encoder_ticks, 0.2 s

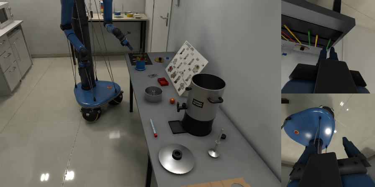R joints 10 -35 99 0 -73 -5, 136 -225 636, -15 3 -99, -9 -100 -2, 94. L joints -32 -17 115 -39 -91 -100, 384 189 826, 42 48 -77, -77 64 -2, 14. Torso joints 685. Base. Camera 1500 -1276 1520, -46 69 -56, 82 57 3
2162,1652,3170,2049,1220,1991,94,1679,1856,3353,1602,1018,910,14,685,0,0,2048

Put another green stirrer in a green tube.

2162,1652,3170,2049,1221,1991,94,1676,1853,3332,1597,1030,917,14,685,0,0,2048
